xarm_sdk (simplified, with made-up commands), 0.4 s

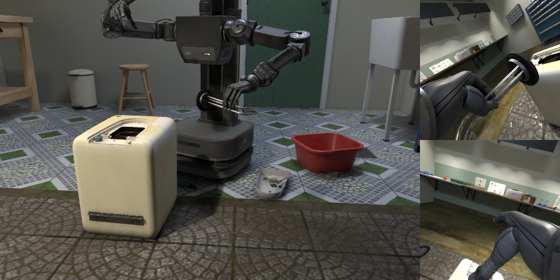R 584 -26 802, 12 57 -81, 90 29 33, 81, tips 13 -21 98, 18 99 98, 3 100 99, -11 100 96, -24 97 79. L 542 378 512, 40 -28 -87, -86 20 -46, 1, tips 14 -31 104, 17 -45 105, 4 -44 104, -10 -40 102, -22 -47 91. Base. Camera 1614 914 779, -83 -47 -31, -49 87 0
right.set_servo_cartesian([584.4, -26.3, 801.8, 157.7, -28.5, 119.2])
right.set_gripper_position(850)
right.move_thumb(12.7, -20.6, 98.0)
right.move_index(17.6, 99.4, 98.2)
right.move_middle(3.3, 100.0, 99.1)
right.move_ring(-10.8, 100.3, 95.9)
right.move_little(-23.9, 96.7, 79.1)
left.set_servo_cartesian([541.7, 377.7, 512.2, -152.3, -9.3, -108.2])
left.set_gripper_position(8)
left.move_thumb(13.6, -31.0, 103.8)
left.move_index(17.3, -45.0, 104.6)
left.move_middle(4.4, -43.7, 104.4)
left.move_ring(-10.2, -40.4, 101.6)
left.move_little(-22.0, -46.5, 90.8)
base.move(0.0, 0.0, 0.0)

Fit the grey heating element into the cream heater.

right.set_servo_cartesian([585.0, 37.3, 773.2, 174.3, -38.2, 108.5])
right.move_thumb(12.2, -20.0, 98.2)
right.move_index(17.5, 99.5, 98.1)
right.move_middle(3.4, 99.3, 99.6)
right.move_ring(-10.7, 99.5, 96.5)
right.move_little(-24.1, 97.5, 78.9)
left.set_servo_cartesian([542.5, 346.8, 581.6, -137.2, -12.4, -101.6])
left.set_gripper_position(0)
left.move_thumb(15.0, -70.3, 78.7)
left.move_index(15.8, -23.1, 93.2)
left.move_middle(4.3, -36.0, 100.6)
left.move_ring(-9.7, -38.2, 100.3)
left.move_little(-20.2, -43.3, 89.5)
base.move(0.1, 0.1, 0.0)
